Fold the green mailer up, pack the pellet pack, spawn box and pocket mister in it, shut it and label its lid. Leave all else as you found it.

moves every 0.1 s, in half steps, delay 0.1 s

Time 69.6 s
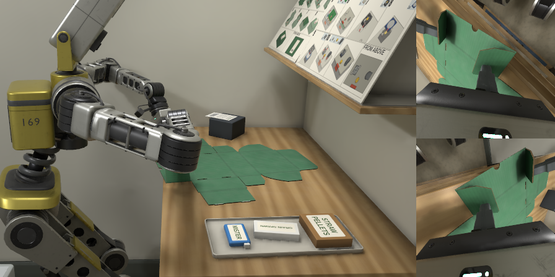C518 R485633584504586552491449585000e489582482 L474633623530585457464552578000e405578698

R496532517481500494500 L506530484519500506500
R498520509 L504518493512500502500
hold
R498500499500500500500
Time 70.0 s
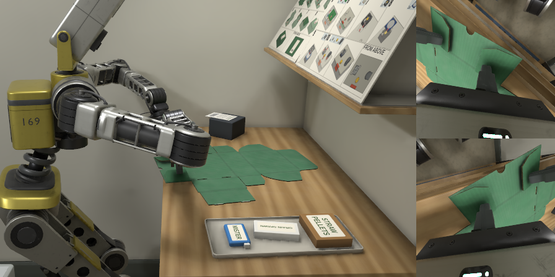C518 R484639588506590542490458590000e494584493 L475639620527590467463542583000e416578695

L498500499500500500500
R500500500
hold
hold
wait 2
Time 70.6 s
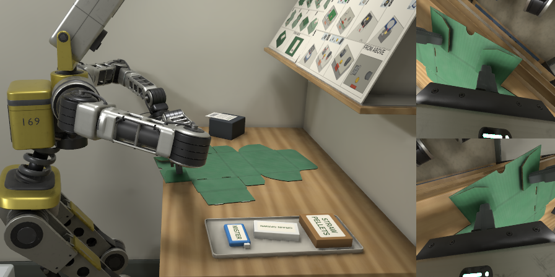C518 R484639588506590542490458590000e494584493 L475639620527590467463542583000e416578695

R503482490498500499500 L498484512
R508464475 L494466526502500501500
R511456459496500499500 L489456541506500502500
R515460445491500498500 L486458554509500502500
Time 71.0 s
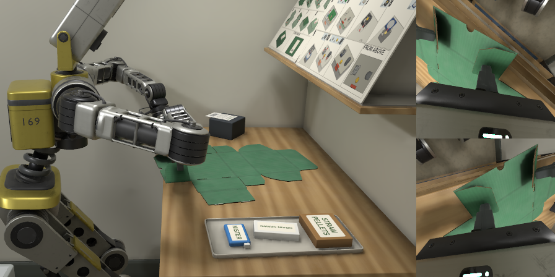C518 R485634584507591541489459591000e493581491 L474634624527591468463541583000e413576696

R526470433487500497500 L487468571513500503500
R536482423483500496500 L491482584516500506500
R547492417481500494500 L501492598519500506500
R558498416480500496500e472480455 L509500604520498507500
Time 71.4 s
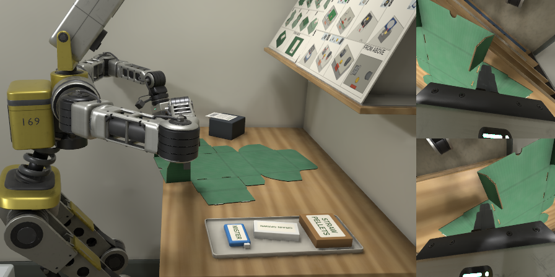C518 R492628568509594532488470595000e488575480 L472628641524594477462531587000e403573698

R570504418480504496500 L517506606520496507500
R577512421480506496500 L527510607519494506500
R583516426483508496500 L534514605517492504500
R584518432483510496500 L538518600516490506500e519496496
